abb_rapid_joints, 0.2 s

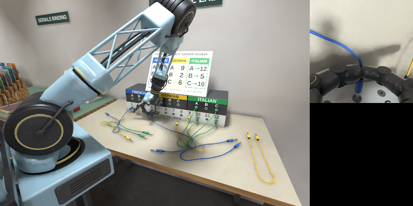R joints 19 53 47 105 -28 36 -78, 666 261 39, -9 33 -94, -40 85 34, 0, tips 0 -11 158, 30 96 176, 0 8 160, -30 95 176. Torso joints 477. Base. Camera 6 -466 501, 66 66 -36, 70 -72 -2
MoveAbsJ [19.3,53.2,47.4,105.0,-27.6,36.4,-77.9], vmax, fine, tool0;
g_MoveTo 0.0;
Set_thumb [0.0,-10.7,158.3];
Set_index [30.3,96.2,176.0];
Set_middle [0.0,8.1,160.5];
Set_ring [-30.3,94.7,175.9];
Set_torso [477.0];
Set_base [0.0,0.0,0.0];

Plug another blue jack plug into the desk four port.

MoveAbsJ [20.1,51.7,47.0,108.0,-28.8,30.2,-76.8], vmax, fine, tool0;
Set_thumb [0.0,-2.7,153.3];
Set_index [30.3,101.2,173.0];
Set_middle [0.0,-3.9,153.5];
Set_ring [-30.3,101.7,172.8];
